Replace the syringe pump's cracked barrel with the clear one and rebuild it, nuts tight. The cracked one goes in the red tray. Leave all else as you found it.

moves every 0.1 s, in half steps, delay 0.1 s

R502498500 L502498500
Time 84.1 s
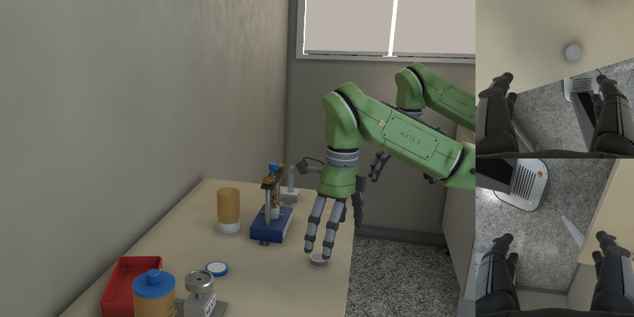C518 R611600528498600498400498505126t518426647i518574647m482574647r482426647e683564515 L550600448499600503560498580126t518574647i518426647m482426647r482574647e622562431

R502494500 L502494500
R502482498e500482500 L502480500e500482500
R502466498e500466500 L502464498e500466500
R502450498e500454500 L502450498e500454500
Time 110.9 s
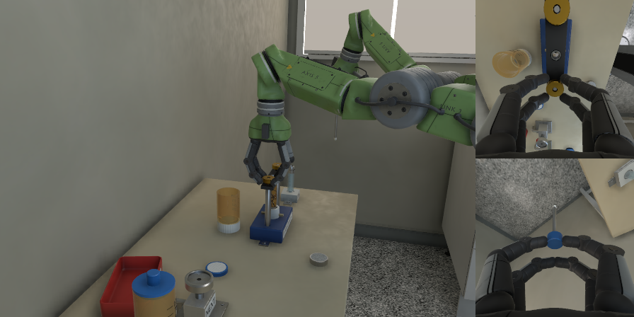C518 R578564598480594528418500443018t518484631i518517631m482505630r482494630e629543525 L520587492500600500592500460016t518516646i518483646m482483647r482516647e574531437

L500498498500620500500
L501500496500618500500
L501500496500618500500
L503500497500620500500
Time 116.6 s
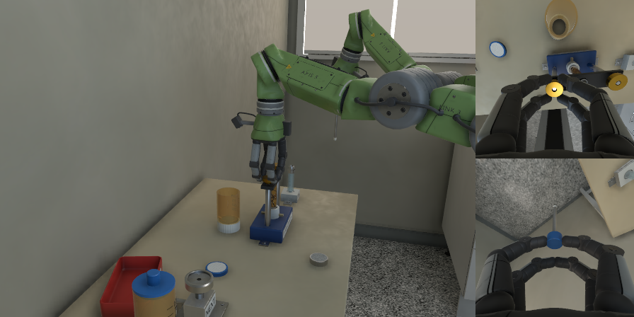C518 R578564598480594528418500443018t519484631i518517631m482505630r482494630e629543525 L520587492500600500541500591008t519512645i518488644m482488644r482512644e574531437

Rt500514492i501477484 Lt499506501i500494502m500492501r500508501
Li500496502m500493502r500505502
L503500497500508500500t500501501i500500501m500499501r500500501
L503498497500548500500t500498500i500502500m500503500r500498500
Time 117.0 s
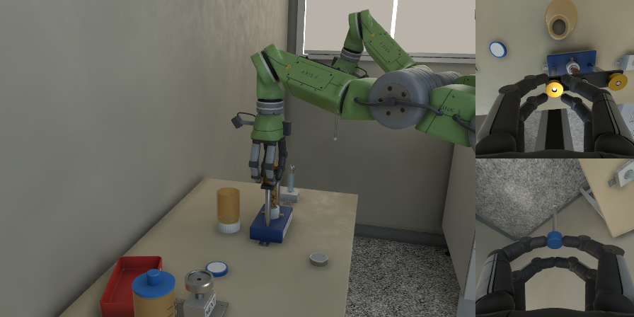C518 R578564598480594528418500443018t519484631i518517631m482505630r482494630e629543525 L520587492500600500542500591019t518517646i518482646m482481646r482519646e574531437

L503498497500594500500t500494498i500509497m500510497r500491497
L501498496500616500500t500499500i500501500m500502500r500499500
L501500496500620500500t500497499i500505498m500504499r500495499
L500498498500620500500t500493498i500510497m500509497r500490497
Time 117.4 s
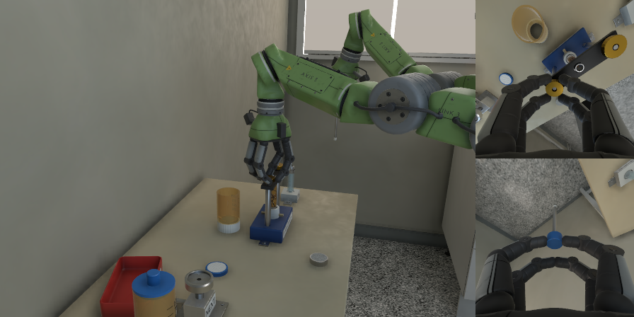C518 R578564598480594528418500443018t519484631i518517631m482505630r482494630e629543525 L520587492500600500589500546011t518514645i518487645m482486645r482514645e574533437

L500500498500620500500t500502501i500497501m500498501r500502501
L500498498500620500500i500494502r500505502
L501498496500620500500t500507503i500492503m500493503r500507503
L502500498500620500500
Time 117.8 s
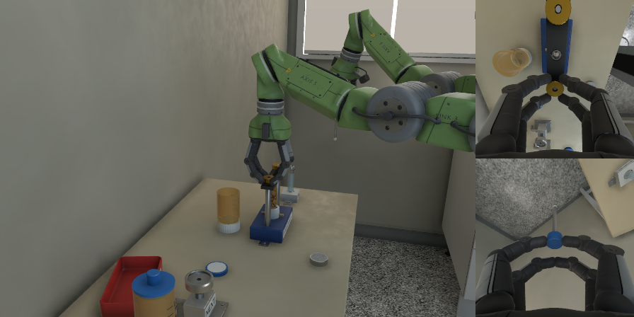C518 R578564598480594528418500443018t519484631i518517631m482505630r482494630e629543525 L520587492499600500592500462013t519515646i518485646m482486646r482515646e573537437

L500500498500620498500t500501501i500499501m500499501r500501501
L500498498500620498500t500499500r500499500
L501498496500620500500
L503500497500622500500
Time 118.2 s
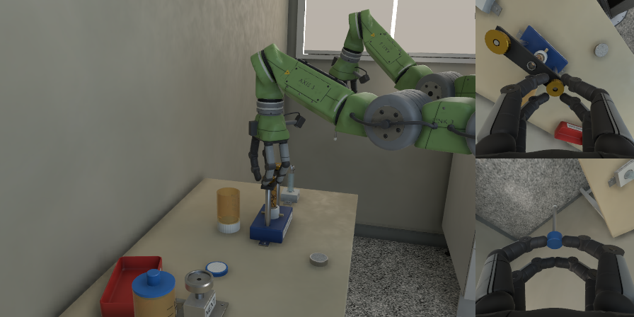C518 R578564598480594528418500443018t519484631i518517631m482505630r482494630e629543525 L520587492500600500530500405017t519517647i518483647m482484647r482517647e573540438

L503498497500620500500
L500498498500620500500
L500498498500620500500
L500498498500620500500e496508501
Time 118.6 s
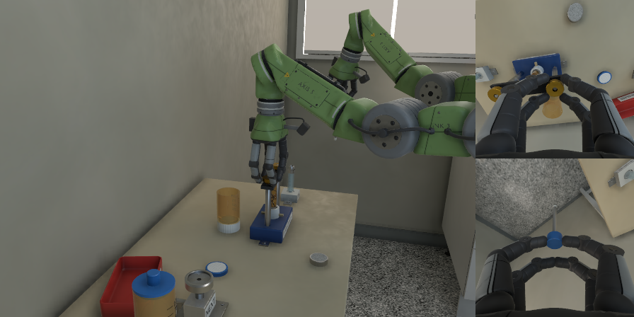C518 R578564598480594528418500443018t519484631i518517631m482505630r482494630e629543525 L520587492500600500445500416017t519516647i518483647m482484647r482516647e572544439

L501500496500620500500
L501500496500620500500e497502503
L502498498500620500500e499498504
L503498497500620500500e500496502
